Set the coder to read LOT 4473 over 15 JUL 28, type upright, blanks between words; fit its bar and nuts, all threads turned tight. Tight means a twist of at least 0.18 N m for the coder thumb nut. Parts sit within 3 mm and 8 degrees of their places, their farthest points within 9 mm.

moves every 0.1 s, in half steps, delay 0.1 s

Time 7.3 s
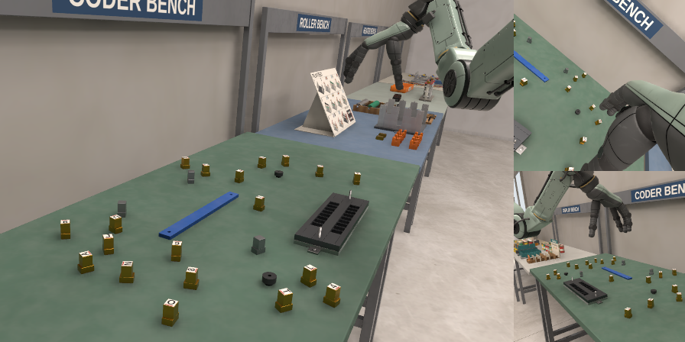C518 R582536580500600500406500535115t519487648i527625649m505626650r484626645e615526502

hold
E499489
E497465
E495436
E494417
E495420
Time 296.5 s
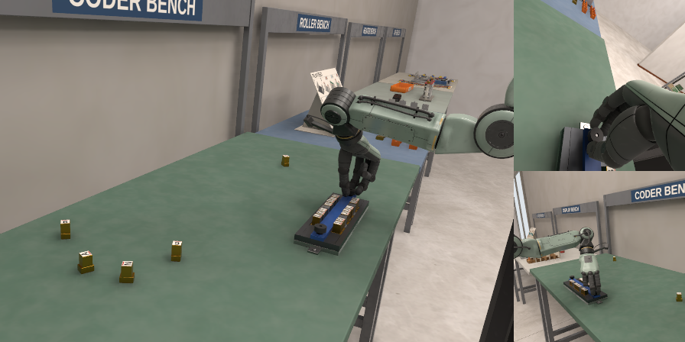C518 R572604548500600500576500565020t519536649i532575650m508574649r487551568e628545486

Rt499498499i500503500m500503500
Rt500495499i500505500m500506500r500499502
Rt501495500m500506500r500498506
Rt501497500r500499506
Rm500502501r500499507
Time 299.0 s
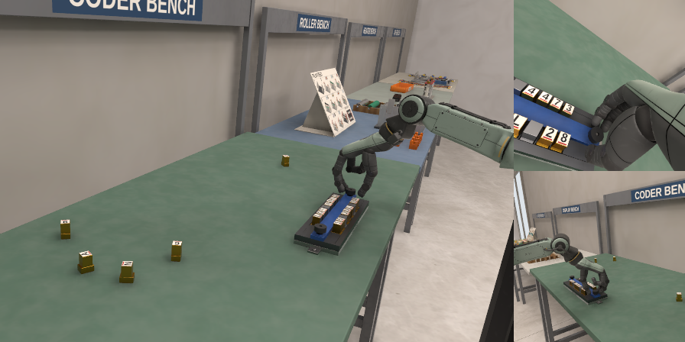C518 R572604548500600500416500554032t520530648i531581650m508582650r487549579e656549470

R500500500500444500500
R501500502500440500500
R501500502500434500500
R501500502499428498500
R499500503499424498500
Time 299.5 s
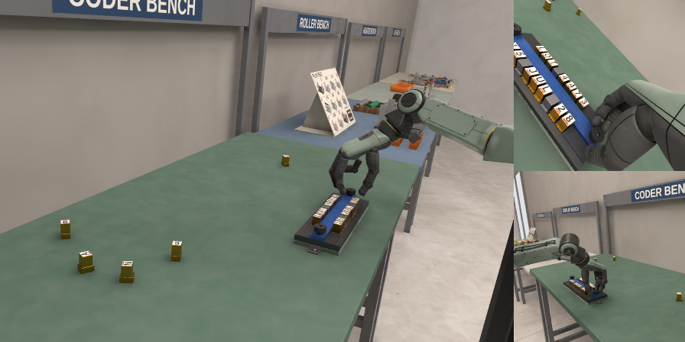C518 R572604548500600501400500500032t520530648i531581650m508582650r487549579e649549480

R499500503497422499500
R501500502497422499500
R501500502499422498500
R500500500499424498500
R500500500499424498500
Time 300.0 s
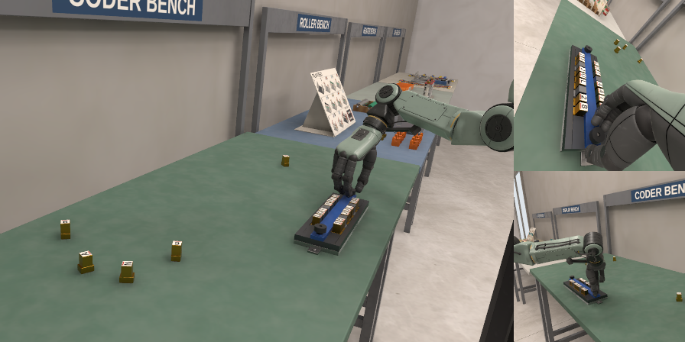C518 R572604549499600501426500433032t520530648i531581650m508582650r487549579e637544499

R500500500499446498500
R500500500501478497500
R501500497501496497500
R501498497
hold
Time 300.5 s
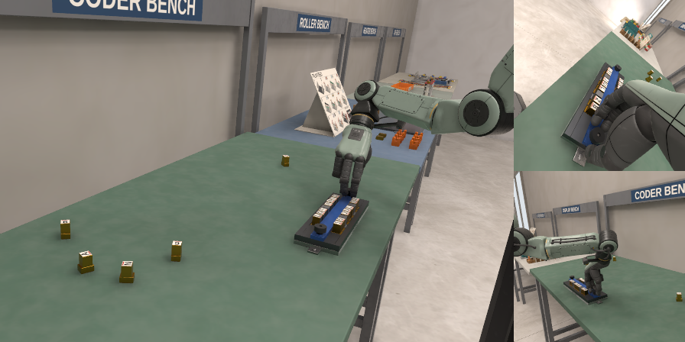C518 R572604549499600500457500410032t520530648i531581650m508582650r487549579e630540508

hold
Rt500501501i499499501m500497500
Rt500504501i499496501m500494500
Rt500504500i500495500
Rt500506500i500494500m500496500
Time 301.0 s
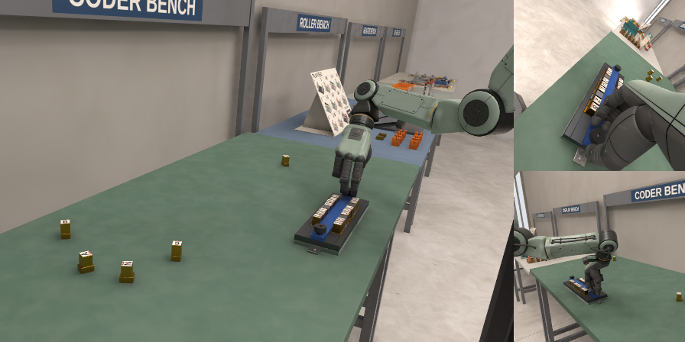C518 R572604549500600500457500410029t520531649i531580651m508579650r487549579e630540508

Rt500504499i500497499m500498499
Rt500509498i499496499m500496498r500500498
Rt500506498r500500496
Rt500504499i500499500
Rt500506498i500497499m499496498r500500496
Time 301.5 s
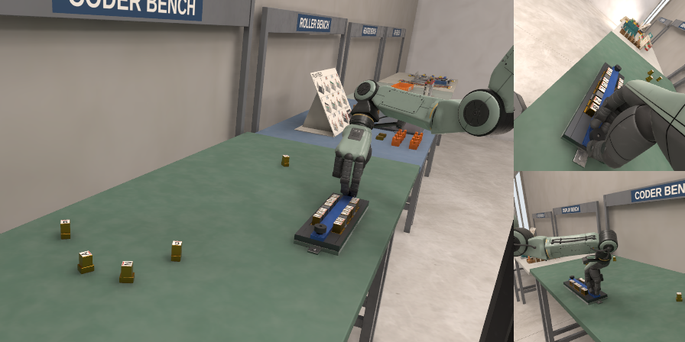C518 R572604548500600500457500410019t520537648i530575650m508576650r487549577e630540508

Rr500500497
R500500500500508500500t500508498i499495499m500494498r500500497
R500498500500534500500t500509498r500501497
R500498500500556500500t501510498m500493498r500501497
R502500499501564502500t502509498m499493498r500501497
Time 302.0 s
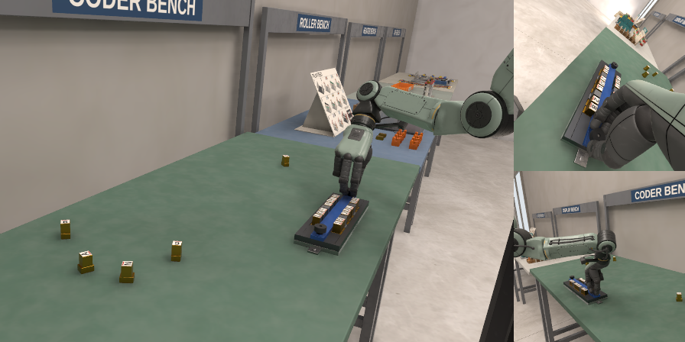C518 R572604548500600500447500415018t519538648i530574650m509576650r487549572e632541506

R500500500501566502500t503507498i500498499m499493498r500501497
R499500503500568500500m499493497
R501500502500568500500t504506499m500493498r500501498
R500500500503566501500m500493498r500501499
R500500500503566501500
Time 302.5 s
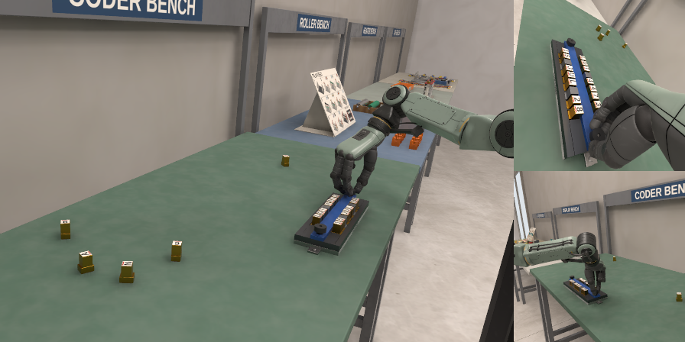C518 R572604548500600499407500463017t517538648i531572649m508577650r487551568e643547491

R500500504502566499500t502504499i499500500m499494498
R500502504502566499500t501503499
R502502504502564499500t501502499
R503500501501560502500r500500501
R502500499503556501500t502504499
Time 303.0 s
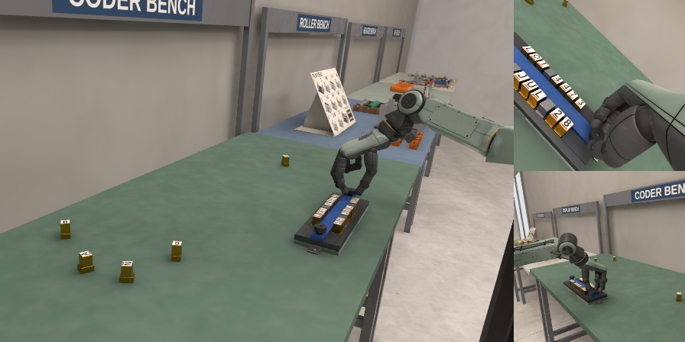C518 R572604548501600500403501525018t519538648i531574650m508576650r487551567e652549475

R501502502502552499500t502506499i499497499m500493497
R502502504502550499500t501508499i499496499m500491497
R503502503500550500500m500492497r500500499
R504502500500550500500t500507498m500494497
R502502499501550497500t501505498i499497499m500495498
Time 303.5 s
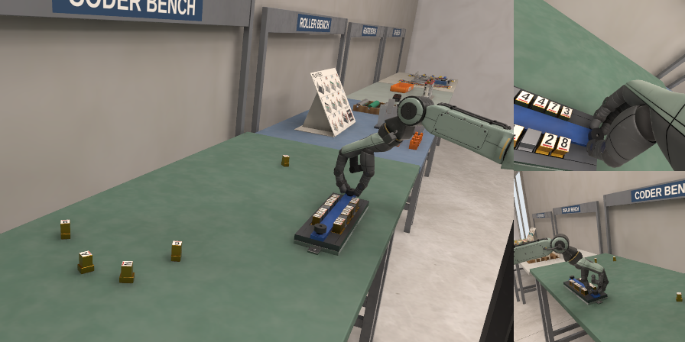C518 R572604548499600500430500572017t520538648i531574650m508575650r487551568e658549469

R502502499501550497500t501502499i499498499m500497499
R503502501499552498500t503501500r500500501
R503502501499556498500t503504499m500496498r500500502
R504502498499558498500t504506499i499497499r500500501
R501502497499560498500t504506499i499496499m500497499
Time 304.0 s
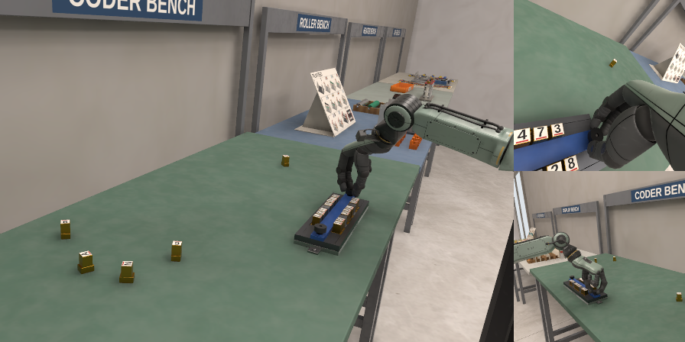C518 R572604548500600500468500595019t518537648i531575650m508575649r487551568e656549471

R497502499499564498500t504507499i498495499
R497502499499566498500t504509498i498493498m500497499r500500499
R500502500499566498500t503505499i499496499m500498499
R502502499499566498500i499497499
R504502498499568498500
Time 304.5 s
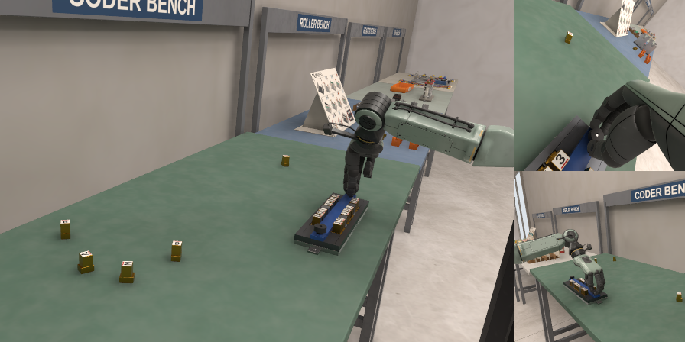C518 R571604548500600500528500596017t518538648i531574649m508575649r487551568e644549478

R500500500500566500500t505506499i499496499
R496500502498564501500t504506499
R497500503497544499500t502503499i500498499m500500501
Rt499500500i499500500m500501500
Rt499500500i500501500m500501500
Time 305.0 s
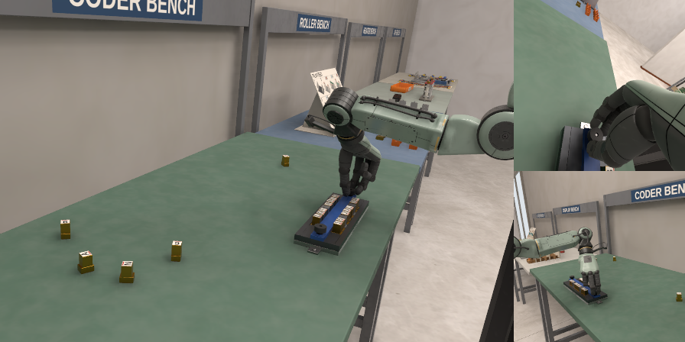C518 R572604548500600500575500566018t519537649i531575650m508573649r487551568e628545485

R502500499500500500500t500499500i500502500m500502500
Ri500502500m500502500
Rt500498499i500503500m500503500
R498500501t500496499i500505500m500505500
Rt500496500i500503500m500504500
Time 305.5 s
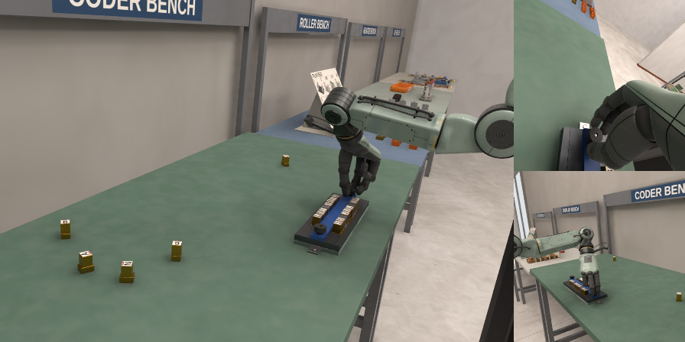C518 R572604548501600500576500565024t518534648i531578650m508577649r487551568e627545486

Ri500502500m500503500r500498504
Rt501499501m500502501r500499506
Ri500501500r500499506
R500500500500498500500r500499507
R500500500500474500500r500499506
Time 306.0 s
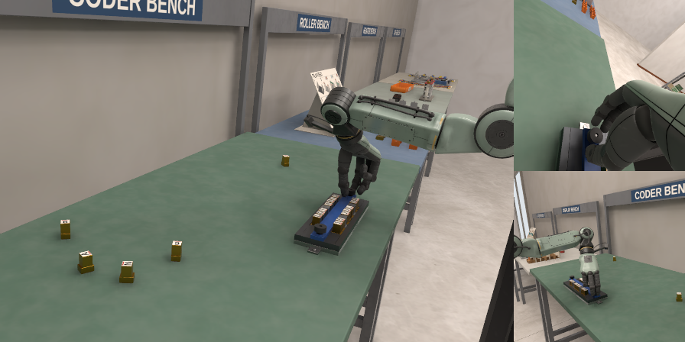C518 R572604548500600500576500565031t519530649i531581650m508581650r487550573e627545486

R502500499500442500500
R503500497500426500500
R503498497501422502500
R502500499501424502500
R501500502501426502500
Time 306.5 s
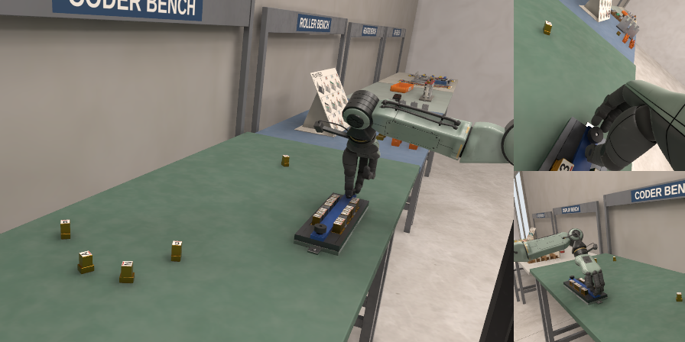C518 R572604548501600499534500594032t519530649i531582650m508581650r487549579e641548479

R501500502501430502500
R502500499501434502500
R502500499501438502500
R502498499501444502500
R502500499501448502500
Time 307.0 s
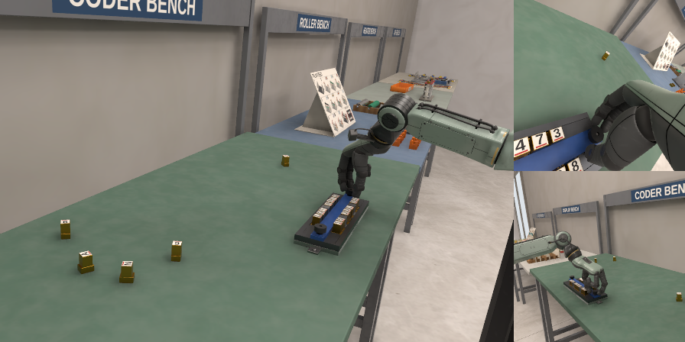C518 R572604548501600500470501595032t519530649i531582650m508581650r487549579e655549471

R501500502501450502500
R501500502501450502500
R501500502501450502500
R503500501500450500500
R500498500500450500500
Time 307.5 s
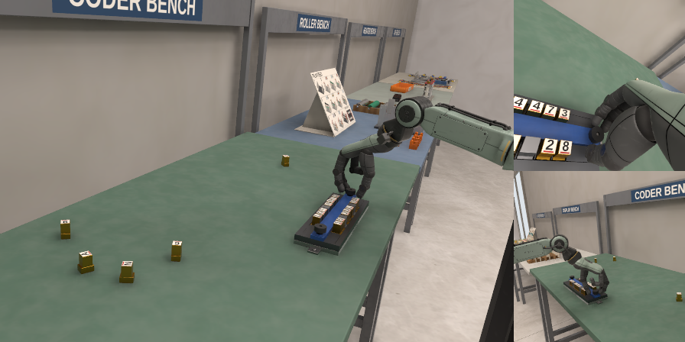C518 R572604548500600501428500570032t519530649i531582650m508581650r487549579e657549469

R500500500500450500500
R503502501500448500500
R501500502500444500500
R501500502499440498500
R501500502497434499500
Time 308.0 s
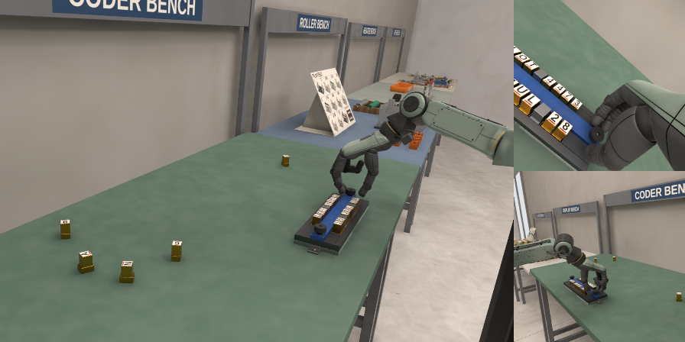C518 R572604548500600501404500526032t519530649i531582650m508581650r487549579e653549474

R501500502497428499500
R501500502500424500500
R501500502500422500500
R500500500499424498500
R498500501499424498500
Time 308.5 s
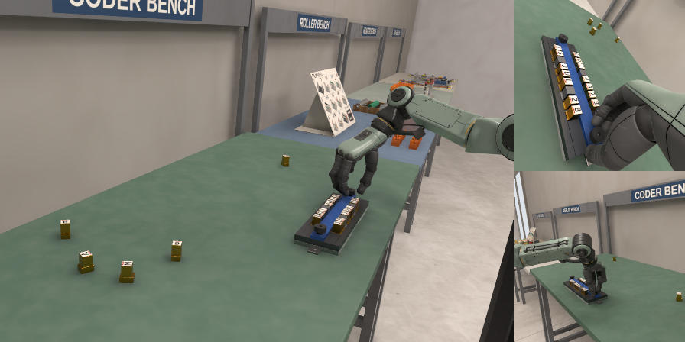C518 R572604548499600501409499459032t519530649i531582650m508581650r487549579e643547491

R498500501499422498500
R500500500498422496500
R500500500498444496500
R500498500499476498500
hold
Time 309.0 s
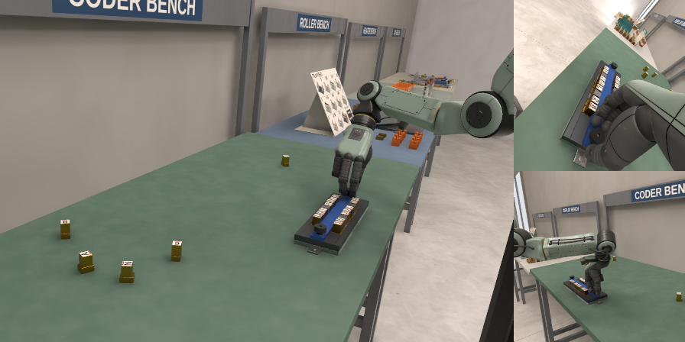C518 R572604549499600500455500411032t519530649i531582650m508581650r487549579e630540507

hold
hold
hold
Rt500503500i500499500m500498500
Rt500506500i500496500m500495500
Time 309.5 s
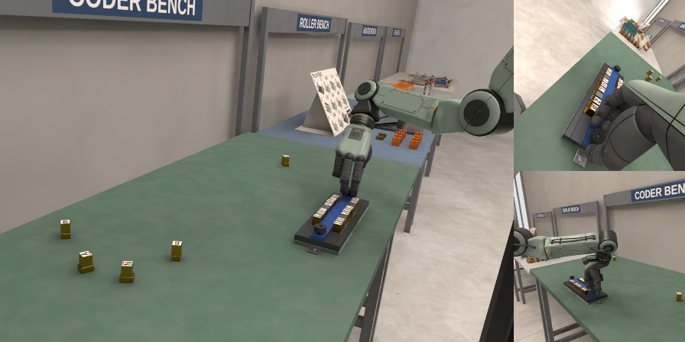C518 R572604548499600500457500410032t519530649i531582650m508581650r487549579e630540508

Rt500506500m500495500
Ri500496500m500495500
Rt500501499i500501500m500499499
R500502500t501507498i499498499m500497498r500500499
Rt501512497i499496499m500495498r500500496
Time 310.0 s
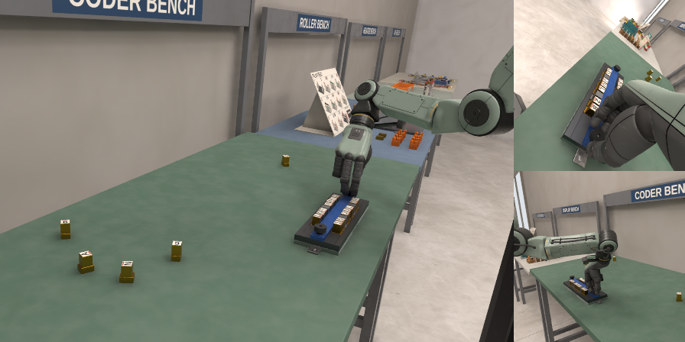C518 R572604548499600500456500410022t519536649i531577650m508577650r487549579e630540508

Rt501512497i499495499m499494498
Rt500506498i500499500m499496499r500500497
Rt500508498i500499500m500495499r500500497
Rt501510497i500498499m500494498r500500497
R500498500t501511497i500497499r500500497
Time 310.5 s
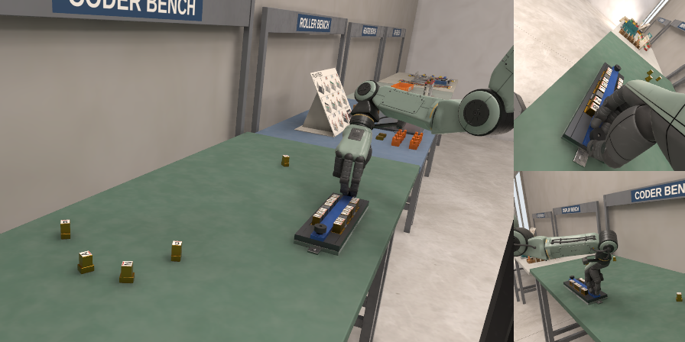C518 R572604549499600500456500410019t519538648i530576649m508576650r487549574e630540508

R500498500500506500500t501512497i500496499m500493498r500501497
R500498500500530500500r500501497
R501498497502554499500r500501497
R501500497502564499500t501510497i499498499
R500500500501566502500t502509498i499499500r500501498
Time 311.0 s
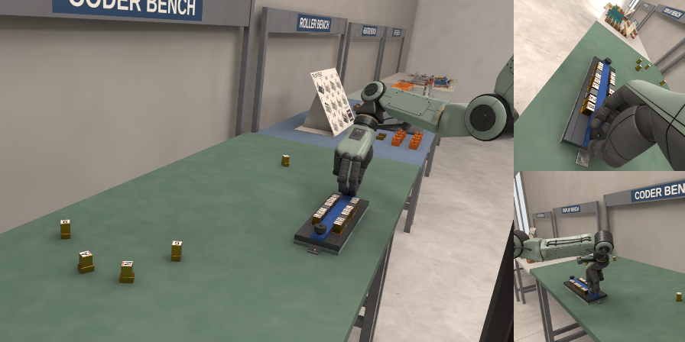C518 R572604548500600500438500422017t518539648i531574649m509577650r487550569e634542503

R500500500501566502500t504509498m499492497r500502499
R502500499500566500500
R502500499500566500500t506510498
R502500499502568499500t507509498
R501502497502566499500t507507498m499494497
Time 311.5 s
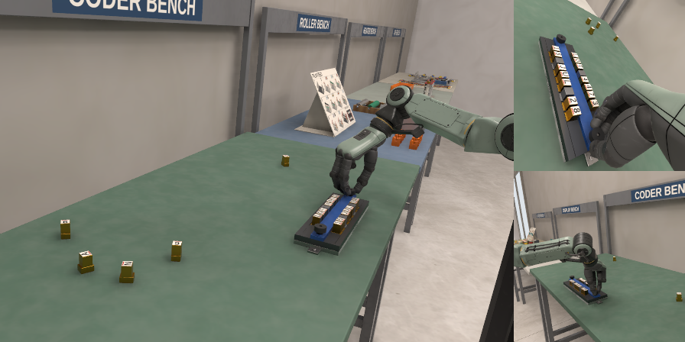C518 R572604548500600500404500474018t516539648i531576650m508576650r487552568e645548488

R502502495501566502500t508506499m499495498
R502500495501564502500t507506499
R501500497502560499500t503507498m500494498
R500502500502556499500i499497499
R501502502502554499500m500492497
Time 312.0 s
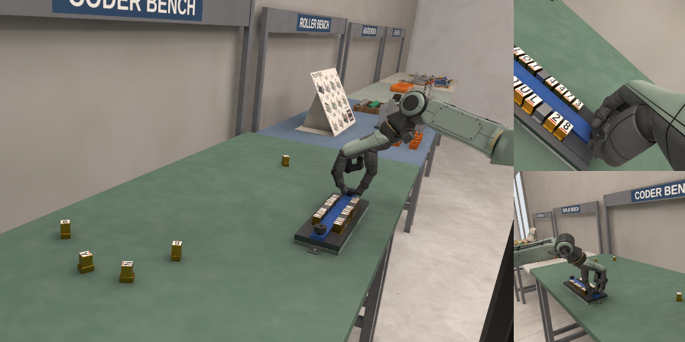C518 R572604548500600500406500534018t520539648i531575649m508577650r487552568e653549473

R501502502502552499500t503508498
R501500502502550499500t502510498i499496499m500492497
R502500499500548500500t502509498
R502500499500550500500t502506499i499497499m500494498
R500500500500552500500t503505499
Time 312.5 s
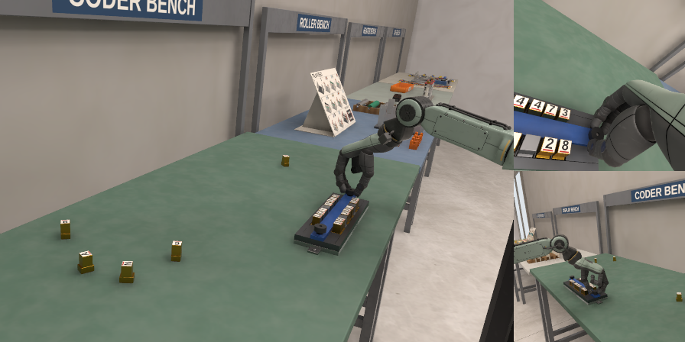C518 R572604548500600500433500574017t519539648i531576649m508576650r487552568e658549469

R501502502500552500500i499497499
R503502501499554498500t504507498
R502500499499556498500t504506498m499496498
R499502498499560498500
R496502500500564500500t504507499i499495499
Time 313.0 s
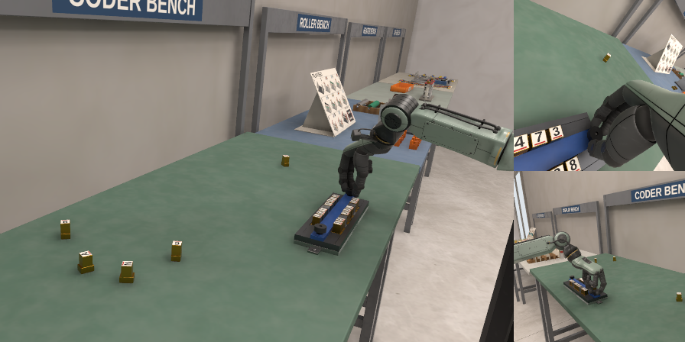C518 R572604548500600500478500597018t519539648i531577649m508574649r487552568e655549472

R496500500500566500500t506510497i499494498
R498500501499568498500t505513497i499494498m500497499
R501500502499568498500t504510498m500497500
R503500501499566498500t505511497m500496499
R498500501497566499500m500497499
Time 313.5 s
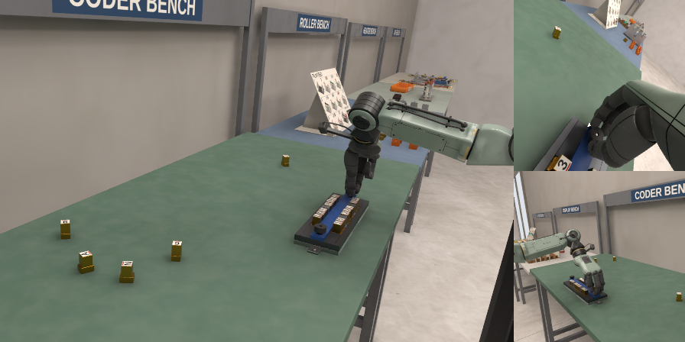C518 R572604548500600500539500592017t518538648i531575649m508573649r487552568e641548479

R496500502497566499500t506509498i499496499m500499499
R497500503499546498500t504504499i499498499
R499500503500520500500t503499501i499500500m500501501
R501500502498504501500t504499501i500501500m500501501
R501500502t503499500m500502500
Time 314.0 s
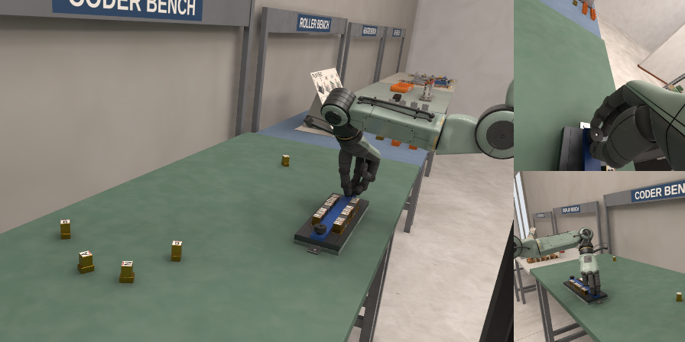C518 R572604548500600501576499565019t516536649i531576649m507573649r487552568e628545485

Ri500501500m500502500
Rt501499499i500502500m500503500
Rt501495499i500505500m500506500r500499502
Rt502495500i500505501m500506501r500498506
Rr500497508
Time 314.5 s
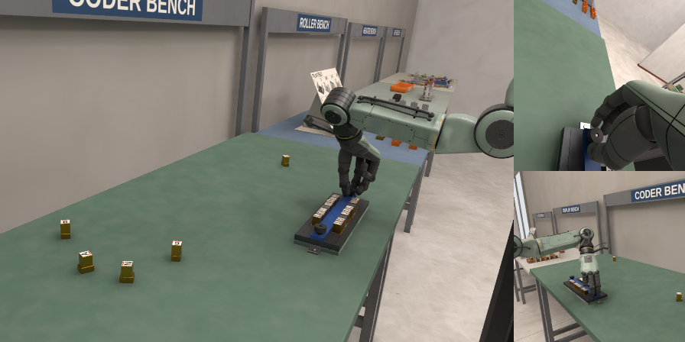C518 R572604548500600500576500565025t517534648i531579649m508577649r487552568e627545486

Rt501499501r500498508
Ri500499500m501501500r500499506
Ri500499500
R500500500500478500500
R502500499500444500500t501500500
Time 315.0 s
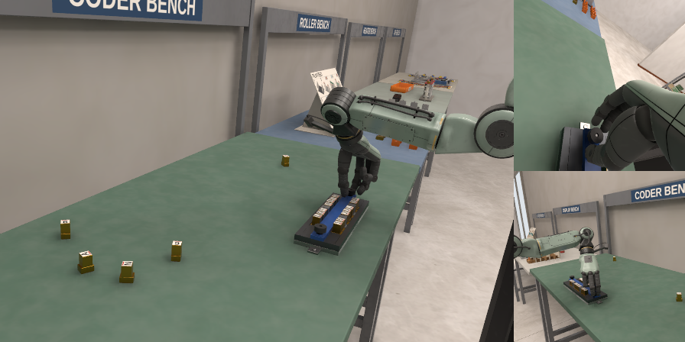C518 R572604548500600500576500565032t519530649i531582650m508581650r487549579e627545486

R503500497500426500500
R503498497501424502500
R502498499501424502500
R500500500501424502500
R500502500501430502500
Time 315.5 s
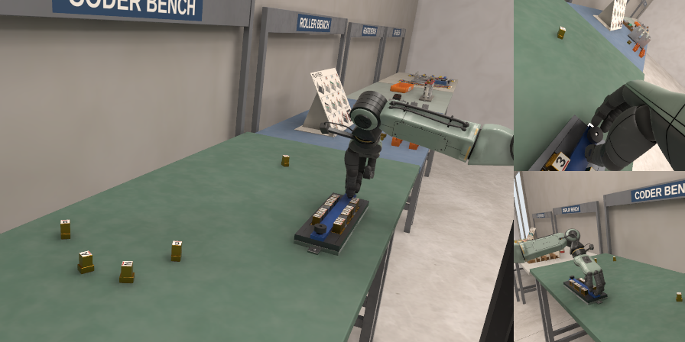C518 R572604548501600499522501598032t519530649i531582650m509581650r487549579e645549477

R503500501501434502500
R503498501501438502500
R502498499501444502500
R502500499501446502500
R501500502501448502500
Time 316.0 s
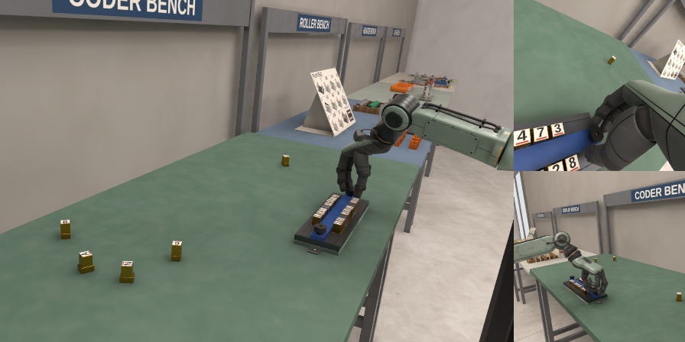C518 R572604548501600500461501592032t520530649i531582650m509581650r487549579e656549471

R503502501501450502500
R500500500501452502500
R500498500500452500500
R501498502500450500500
R501500502500448500500
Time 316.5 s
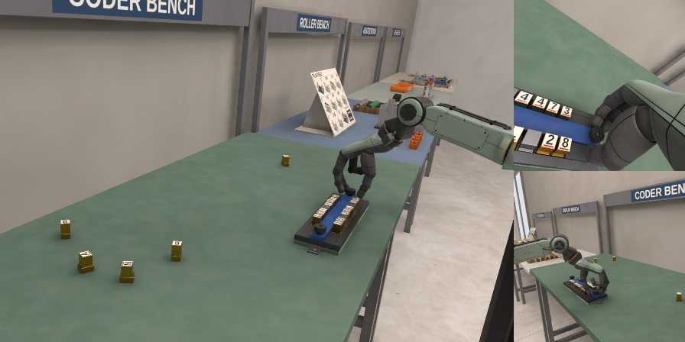C518 R572604548501600500423500564032t520530649i531582650m509581650r487549579e657549469

R502502499500448500500
R501500502500444500500
R501500502498440501500
R501500502498436501500
R501500502499430498500
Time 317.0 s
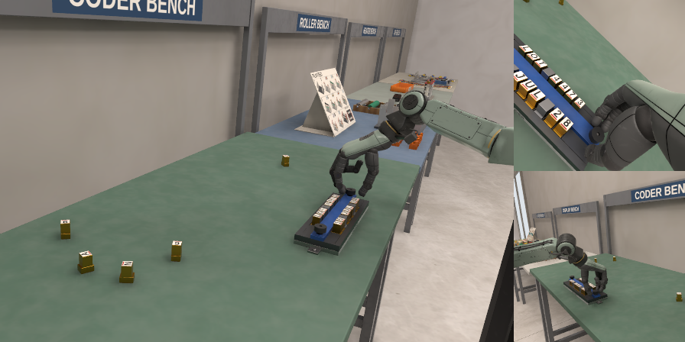C518 R572604548500600501401500516032t520530649i531582650m509582650r487549579e651549477

R501500502499424498500
R501500502499422498500
R500500500499422498500
R498500501499424498500
R498500501499424498500
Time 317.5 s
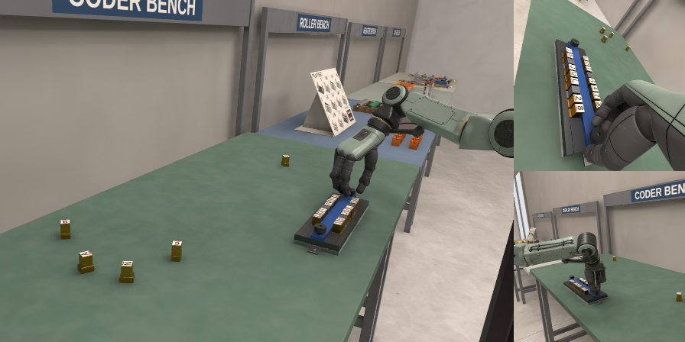C518 R572604548499600501415500447032t520530649i531582650m509582650r487549579e640546495

R500500500499422498500
R500500500499440498500
R500500500499472498500
hold
hold
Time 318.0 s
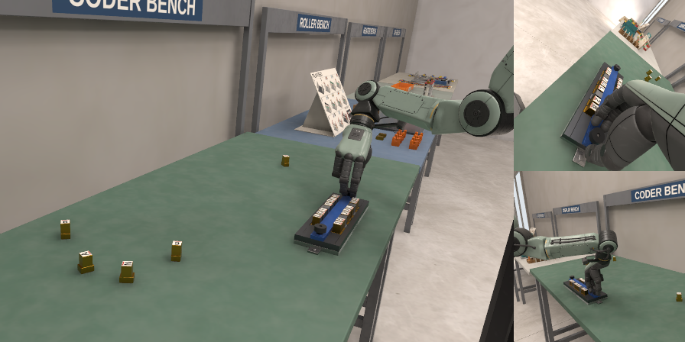C518 R572604549499600500457500410032t520530649i531582650m509582650r487549579e630540508

hold
R500500500
Rt500504500i500496500m500497500
Rt500506500i500495500m500495500
Ri500495500
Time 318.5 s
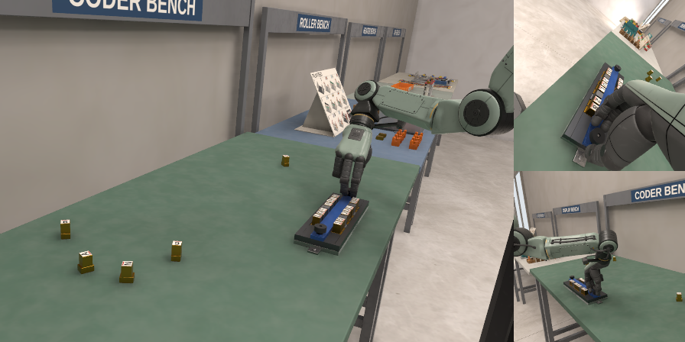C518 R572604549499600500457500410031t520531649i531581650m509581650r487549579e630540508

Rt500501500i500499500m500499500
Rt500505498i500497499m500498499r500500499
Rt501511497i499495498m499495498r500500496
Rt500507498i499497499m499496499
Rt500507499i499497500r500500496
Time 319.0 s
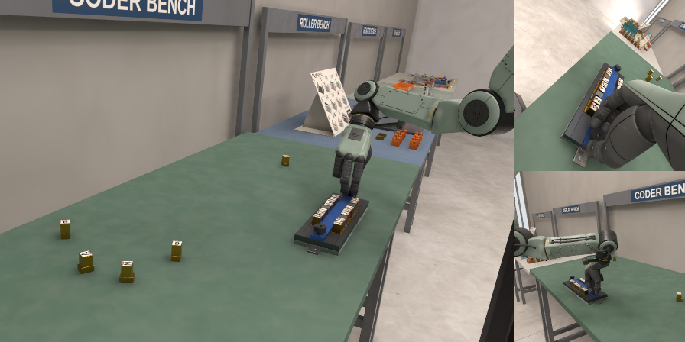C518 R572604549499600500457500410019t520538648i531575649m508577649r487549577e630540508

Rt500509498i500496499m500496498r500500497
Rt501511497i500495499m500495498r500500497
Rt501510497r500501497
Ri499495499m500494498r500501497
R500498500500514500500r500501497
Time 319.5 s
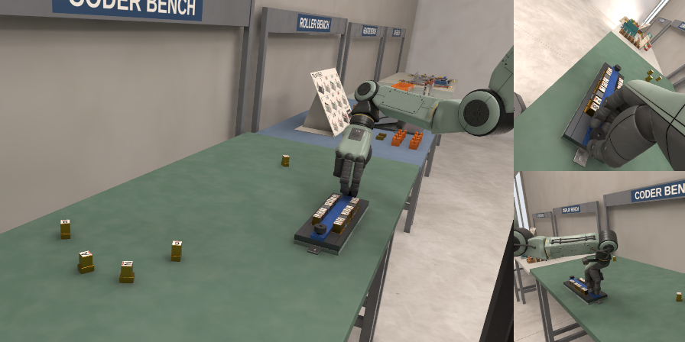C518 R572604549499600500457500410018t520538648i531574650m508576649r487549572e630540508

R499498498500542500500t500509498r500501497
R500500500500560500500i499496499
R502500499500566500500t501508498m500495499r500501498
R500500500502566499500t503508498i500498499
R501500502502566499500
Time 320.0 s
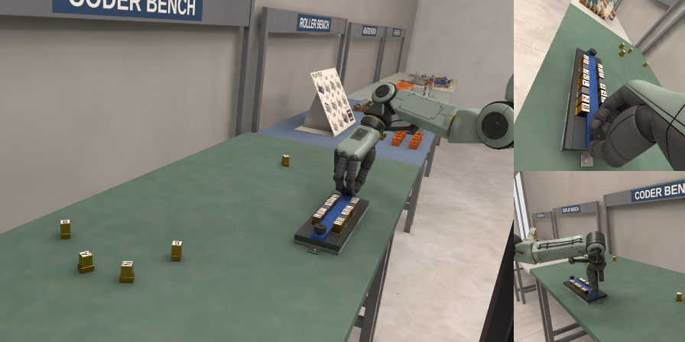C518 R572604548500600500421500439017t517538648i530572649m509578650r487551568e637544500

R500500500501566502500t504507499i500499500
R500500500501566502500t505505499i499499500
R500500500503568501500i499500500m499494498
R499500503503568501500t503503499i499501500m499495498
R500502504500564500500t501501500r500500502
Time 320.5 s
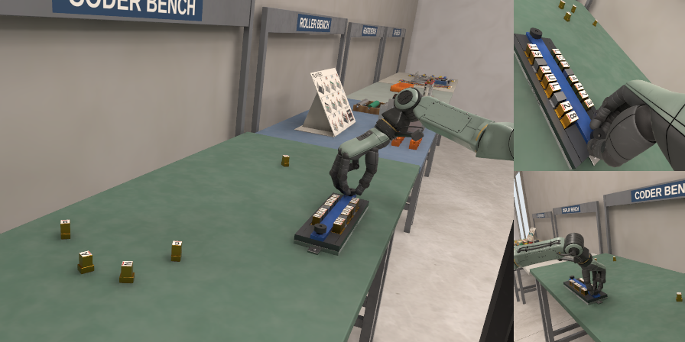C518 R572604548500600500400500498017t520539648i531574650m508578651r487551567e647549483

R501502502500562500500m500494498
R502502499502560499500t501505499i499497499m500495498
R502500499502554499500
R501500502502552499500t501505499r500500499
R502502504502552499500t501504499
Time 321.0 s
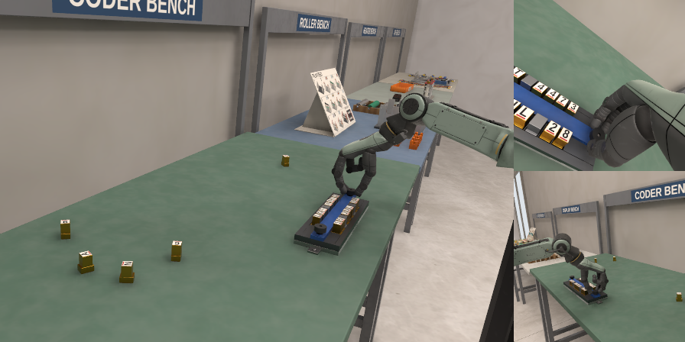C518 R572604547500600500414500551018t520539648i531574650m508578650r487551569e655549471

R503502503502550499500
R504502500500548500500
R502502499500550500500
R502502499499552498500
R503502501499552498500t502505499
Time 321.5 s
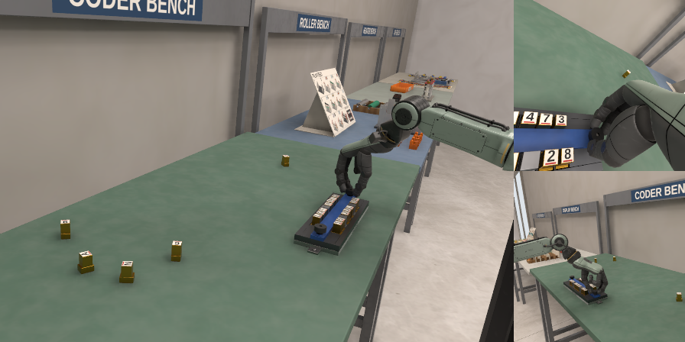C518 R572604548499600500448500585018t519538648i531574650m508576649r487551568e658549469

R503502501499554498500t503505499
R502502499499558498500m500497499
R499502498499562498500t504504499i499497499m500499500
R499502498499566498500r500500501
R498502501499568498500t505505499
